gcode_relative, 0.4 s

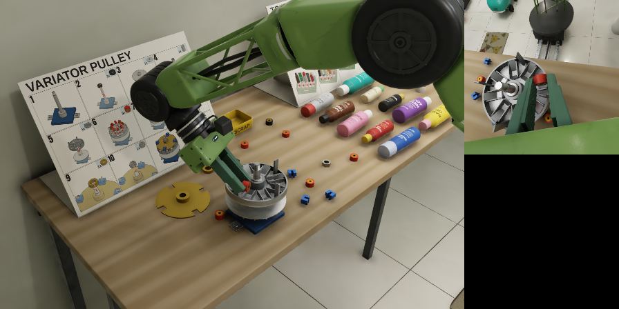R 904 65 914, -69 -16 -71, -23 97 0, 19. Base. Camera 486 640 1495, 50 -64 -58, -79 -62 0

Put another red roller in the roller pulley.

G91 G1 X-0.8 Y-0.5 Z-15.6 A0.0 B0.0 C0.5 S9.6
